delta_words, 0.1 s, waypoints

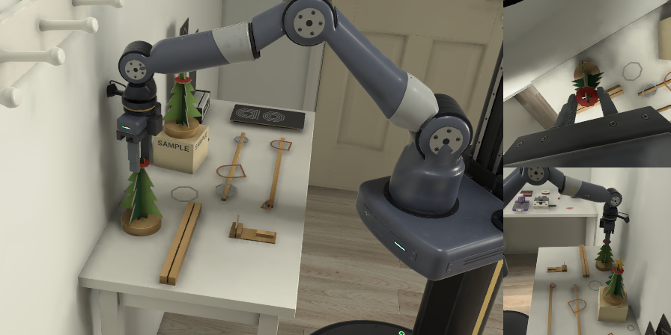R -183 700 1159, 0 100 0, 32 0 95, 40. Base. Camera 867, 4 52 86, 100 -8 0

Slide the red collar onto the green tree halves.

R down 10 close 10 B500500500
